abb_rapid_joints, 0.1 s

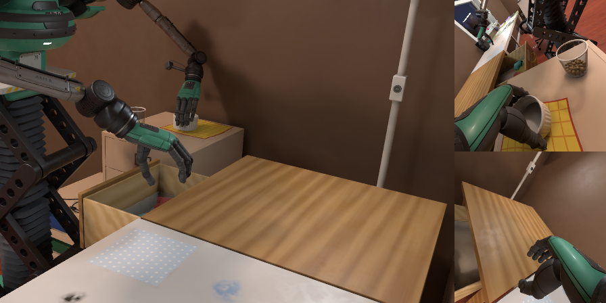R joints 69 60 -96 112 24 -31 57, 487 -137 281, 18 10 -98, 85 48 20, 49, tips 15 15 124, 21 79 125, 4 79 125, -13 80 122, -28 82 109. L joints 85 96 -126 81 142 -62 -126, 236 516 218, -1 0 -100, -15 99 0, 87, tips 16 4 125, 21 -97 126, 4 -98 126, -12 -96 121, -28 -96 107. Torso joints 301. Base. Camera 892 -984 670, -29 90 -33, 94 33 7
T_ROB_R: MoveAbsJ [68.6,60.1,-96.2,112.2,24.1,-31.2,57.1], vmax, fine, tool0;
T_ROB_R: g_MoveTo 49.4;
T_ROB_R: Set_thumb [15.1,14.8,124.0];
T_ROB_R: Set_index [21.0,79.0,125.4];
T_ROB_R: Set_middle [3.9,79.4,125.3];
T_ROB_R: Set_ring [-12.6,79.5,121.5];
T_ROB_R: Set_little [-27.9,81.6,109.3];
T_ROB_L: MoveAbsJ [85.2,96.2,-126.2,81.1,141.9,-61.8,-126.3], vmax, fine, tool0;
T_ROB_L: g_MoveTo 86.6;
T_ROB_L: Set_thumb [15.6,3.8,125.4];
T_ROB_L: Set_index [21.1,-97.4,126.0];
T_ROB_L: Set_middle [4.1,-98.1,125.7];
T_ROB_L: Set_ring [-12.2,-95.7,121.4];
T_ROB_L: Set_little [-27.7,-95.9,106.6];
Set_torso [301.5];
Set_base [0.0,0.0,0.0];

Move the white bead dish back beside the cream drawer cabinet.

T_ROB_R: MoveAbsJ [68.5,60.2,-96.2,112.2,24.0,-31.2,57.2], vmax, fine, tool0;
T_ROB_R: g_MoveTo 49.7;
T_ROB_R: Set_thumb [15.2,14.8,124.0];
T_ROB_R: Set_index [21.0,79.2,125.4];
T_ROB_R: Set_middle [4.0,79.5,125.3];
T_ROB_R: Set_ring [-12.6,79.7,121.6];
T_ROB_R: Set_little [-27.9,81.8,109.3];
T_ROB_L: MoveAbsJ [85.2,98.7,-124.2,85.0,138.9,-61.5,-123.4], vmax, fine, tool0;
T_ROB_L: g_MoveTo 73.1;
T_ROB_L: Set_thumb [13.8,-6.6,127.4];
T_ROB_L: Set_index [21.1,-93.2,127.0];
T_ROB_L: Set_middle [4.1,-96.2,125.9];
T_ROB_L: Set_ring [-12.1,-93.4,121.4];
T_ROB_L: Set_little [-27.8,-96.0,106.4];
Set_base [-0.1,0.0,0.0];
